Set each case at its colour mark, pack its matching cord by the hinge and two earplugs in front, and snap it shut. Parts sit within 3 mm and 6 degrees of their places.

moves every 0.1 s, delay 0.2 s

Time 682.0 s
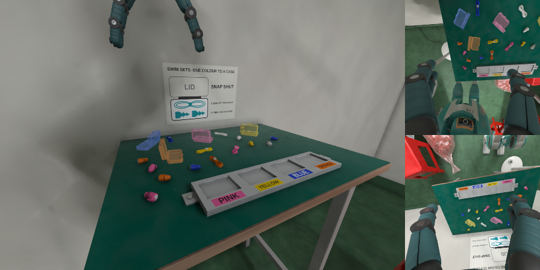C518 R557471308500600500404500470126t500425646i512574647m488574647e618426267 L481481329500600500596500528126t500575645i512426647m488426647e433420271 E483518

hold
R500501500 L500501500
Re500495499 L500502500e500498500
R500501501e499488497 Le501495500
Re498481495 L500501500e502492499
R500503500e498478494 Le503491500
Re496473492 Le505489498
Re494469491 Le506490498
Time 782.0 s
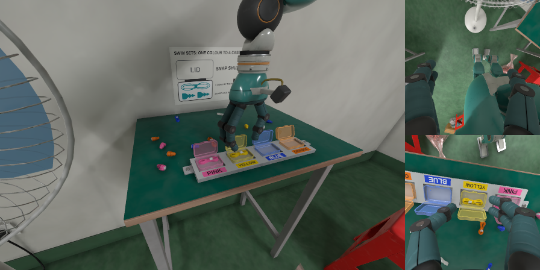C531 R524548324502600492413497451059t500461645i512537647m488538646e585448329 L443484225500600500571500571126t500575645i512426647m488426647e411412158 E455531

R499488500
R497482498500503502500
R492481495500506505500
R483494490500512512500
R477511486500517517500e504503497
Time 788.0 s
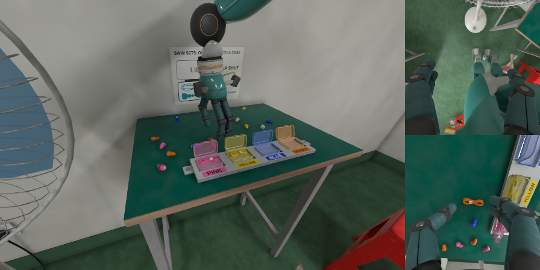C531 R507550343509600502549498413060t500461645i512538647m488538646e564451336 L443484225500600500571500571126t500575645i512426647m488426647e411412158 E455531

R500515502
R500507500
hold
hold
Rt500499501
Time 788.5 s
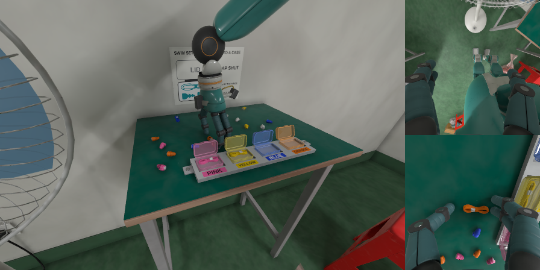C531 R507558345508600502549498413067t500458645i512542647m488542646e561456337 L443484225500600500571500571126t500575645i512426647m488426647e411412158 E455531

Rt500504501i500496500m500496501
Rt500512500i500488500m500488500
Ri500488500m500488500
R500501500t500507500i500494500m500493500
Rt500504500i500497500m500497500
Rt500506499i500496499m500495499
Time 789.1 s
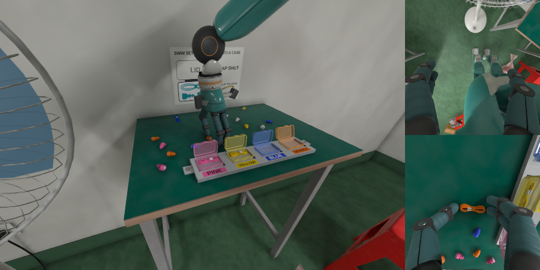C531 R507558345508600502549498413050t500466645i512532647m488534647e562455337 L443484225500600500571500571126t500575645i512426647m488426647e411412159 E455531

Rt500505499
Rt500506499i500496499m500494499
hold
Rm500494499
Ri500499500m500493499
hold
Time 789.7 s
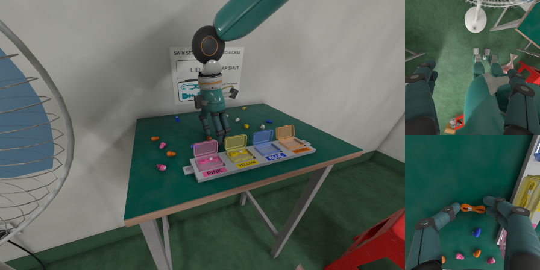C531 R507558345508600502549498413044t500469645i512527646m488533646e561455337 L443484225500600500571500571126t500575645i512426647m488426647e411412158 E455531

hold
R501494500
R501485500
R499473501e507484496
R501466500500502500500
R513463499500510500500
R526466497500520499500
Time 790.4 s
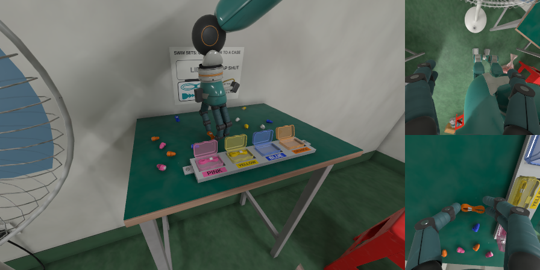C531 R507554345508600502549498413043t500470645i512526646m488532646e564452336 L443484225500600500571500571126t500575645i512426647m488426647e411412158 E455531

R538475496500530499500
R545485494500536500500t500505499i500499500
R548493494500539500500
R548496494500539500500
R548497494500539500500
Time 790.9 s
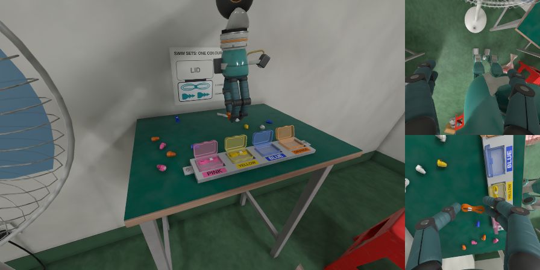C531 R522537343508600499510498400042t500470645i512526646m488531646e582446330 L443484225500600500571500571126t500575645i512426647m488426647e411412158 E455531

R548497494500539500500
R549499493500538500500
R548502493500538500500e537506466
R544510494500535499500
R537520495500530500500
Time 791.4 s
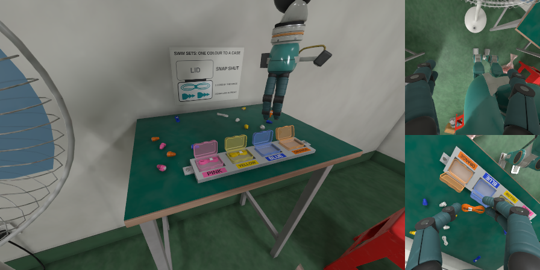C531 R545536339505600494447498415041t500471645i512526645m488531646e607446314 L443484225500600500571500571126t500575645i512426647m488426647e411412158 E455531

R523527497500518500500i500499500m500493499
R508528499
R500518500
hold
R500500500
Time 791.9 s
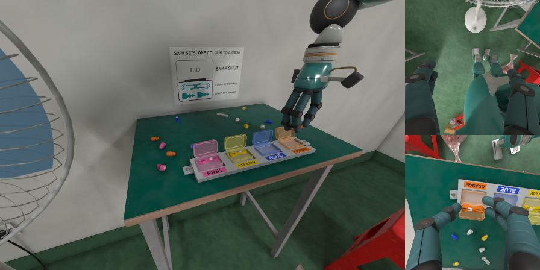C531 R563546337502600492412498452040t500471645i512525645m488531646e614447307 L443484225500600500571500571126t500575645i512426647m488426647e411412158 E455531

hold
R500501500
R499509501
R498517501
R499517500
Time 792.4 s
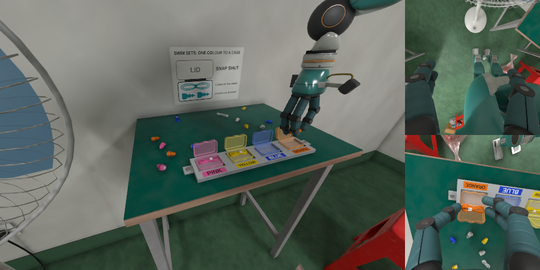C531 R563548337502600492413498451040t500471645i512525645m488531646e613447308 L443484225500600500571500571126t500575645i512426647m488426647e411412158 E455531

R500512500500501500500
R500506500
R500502500500500500500
R500500500
hold
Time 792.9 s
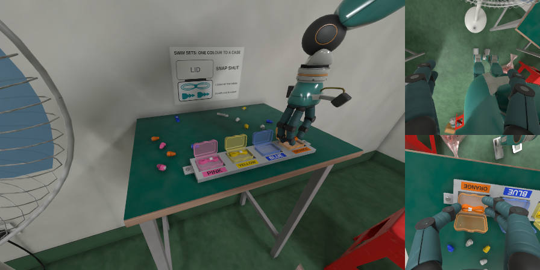C531 R563555337502600492412498452040t500471645i512525645m488531646e609447312 L443484225500600500571500571126t500575645i512426647m488426647e411412158 E455531

Rm500495499
Rt500501500m500498500
Rt500499500i500501500m500501500
Rt500498500i500502500m500502500
Rt500497500i500504500m500503500
Rt500496500i500505500m500504500
Rt500493500i500510501m500507500
Ri500509501m500504500
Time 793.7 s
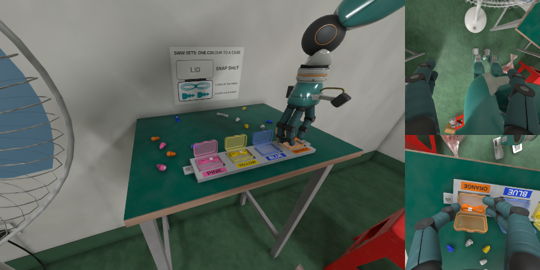C531 R563555337502600492412498452044t500469645i512526645m488533647e609447312 L443484225500600500571500571126t500575645i512426647m488426647e411412158 E455531

Rt500495500i500507501
hold
Ri500502500
hold
R500499500
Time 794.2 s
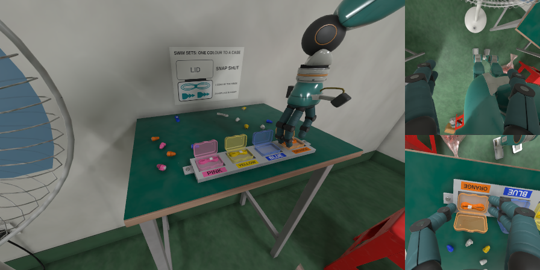C531 R563555337502600492412498452060t500461645i512537647m488538647e609447312 L443484225500600500571500571126t500575645i512426647m488426647e411412158 E455531

R500495500
R500489500
R500484500
R500483500
R500489500
hold
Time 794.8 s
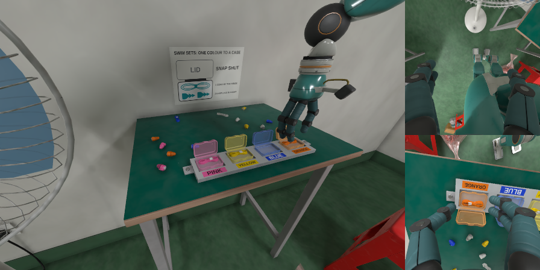C531 R563549337502600492412498452060t500461645i512538647m488538647e612447310 L443484225500600500571500571126t500575645i512426647m488426647e411412158 E455531

hold
hold
R500493500t500492500i500508500m500509500
R498485501t500489500i500511500m500511500
R492479504500496500500
R483477508500491500500m500505500
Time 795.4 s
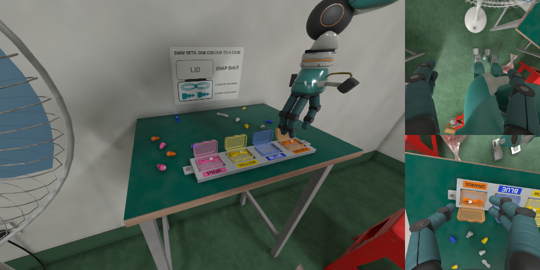C531 R563547337502600492412498452063t500459645i512539647m488539647e613447308 L443484225500600500571500571126t500575645i512426647m488426647e411412158 E455531

R467483516500484499500
R453492523499477499500
R447500527499473500500
R446504527500473500500
R447506525500473500500
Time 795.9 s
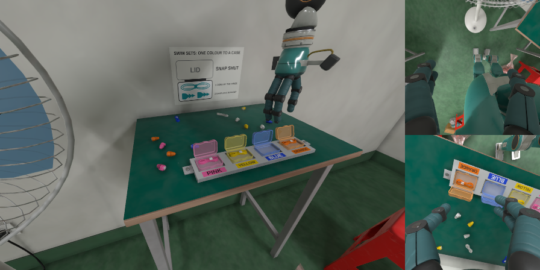C531 R553538342504600492422498437081t500450645i512548647m488548647e605446316 L443484225500600500571500571126t500575645i512426647m488426647e411412159 E455531

R448506525500473500500e448503527
R448506525500473501500e446506523
R447505526500473501500e447508518
R448506526500473500500e447511514
R448506526500473500500e446515511
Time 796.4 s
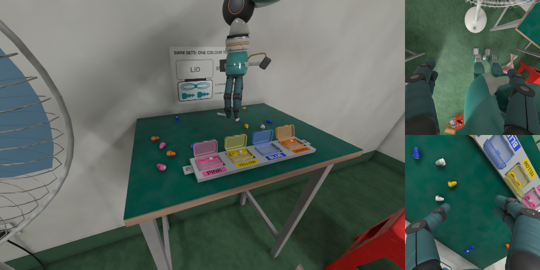C531 R522540358508600495468497405081t500450645i512548647m488549647e577448332 L443484225500600500571500571126t500575645i512426647m488426647e411412159 E455531

R448507525500473500500e446517507
R448506526501473500500e446519502
R449508526501474500500e444523497
R452512524500475500500
R462517519500480500500
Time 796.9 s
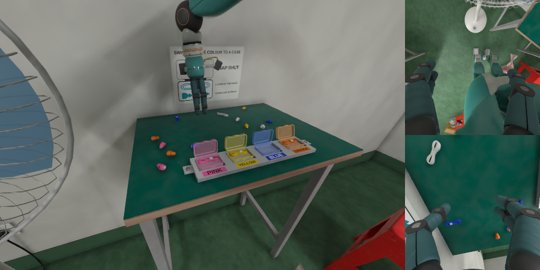C531 R493543372509600499517497402081t500450645i512548647m488549647e547457337 L443484225500600500571500571126t500575645i512426647m488426647e411412158 E455531

R475518513501486500500
R488511508501493501500
R497503503501498501500
hold
hold
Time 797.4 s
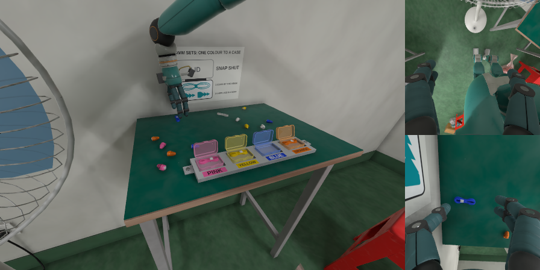C531 R476550380509600501547497412082t500450645i512548647m488549647e525470333 L443484225500600500571500571126t500575645i512426647m488426647e411412158 E455531

hold
hold
R500504503501504500500
R501508505501507500500
R501514503500505500500
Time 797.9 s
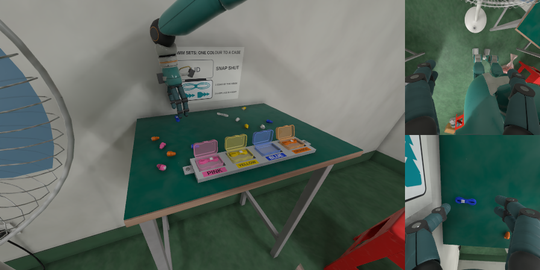C531 R476550381509600502547498412082t500450645i512548647m488549647e525470333 L443484225500600500571500571126t500575645i512426647m488426647e411412158 E455531

R500516501
R500517500
R500514500
R500508500
R500504500
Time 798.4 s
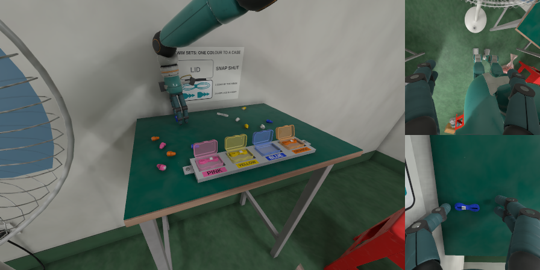C531 R476557382509600502541498409081t500450645i512548647m488549647e522476332 L443484225500600500571500571126t500575645i512426647m488426647e411412158 E455531

hold
hold
R500502500t500510500i500492500m500491500
Rt500514500i500488500m500487500
R500501500i500488500
Rt500511500i500488500m500488500
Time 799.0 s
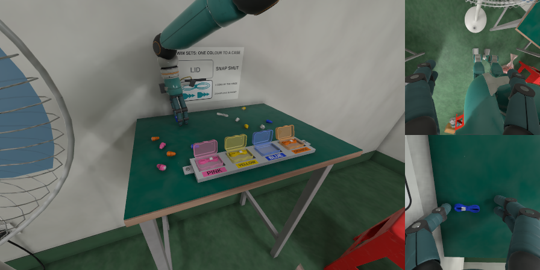C531 R476558382508600502542498409076t500453645i512545647m488547646e521478331 L443484225500600500571500571126t500575645i512426647m488426647e411412159 E455531

Rt500511500i500489500m500488500
Rt500502500i500498500m500498500
R501502500t500506499i500496499m500495500
Rt500506499i500496499m500495499
hold
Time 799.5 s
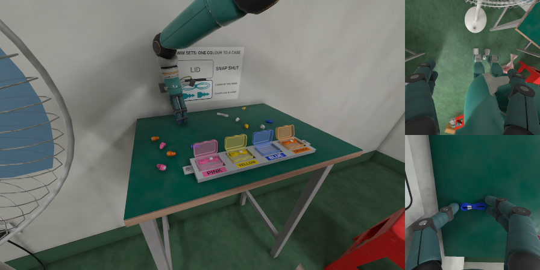C531 R476558382508600502541498409049t500466645i512531647m488534646e522477331 L443484225500600500571500571126t500575645i512426647m488426647e411412159 E455531

Ri500497500m500494500
Rt500504500i500498500
Ri500498500m500494500
Rt500504500i500498500m500493500
Rt500504499i500498500
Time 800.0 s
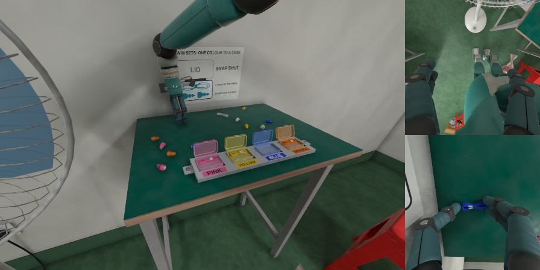C531 R476558382508600502542498409043t500470645i512527646m488532646e522477331 L443484225500600500571500571126t500575645i512426647m488426647e411412158 E455531

Rt500505499i500498500m500493499
Ri500498500
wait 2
Rt500502500i500499500m500497500
Rt500499500i500501500m500501500
R501501501t500498500i500502500m500502500
Rt500497500i500503500m500503500
Rt500496500i500504500m500504500
Rt500491500i500511500m500509500
Rt500490500m500509500
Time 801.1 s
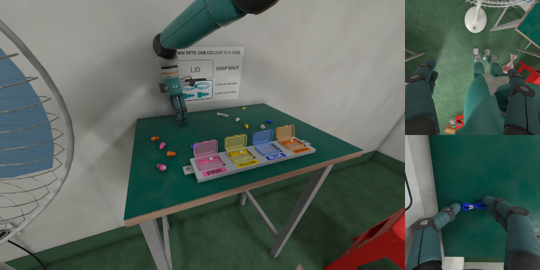C531 R476558382509600502542498409044t500469645i512527646m488533646e522477331 L443484225500600500571500571126t500575645i512426647m488426647e411412158 E455531

Rt500491500m500509500
Rt500494500m500507500
Rt500496501m500505501
Rt500500501m500499501
Rt500504500i500498500m500496500
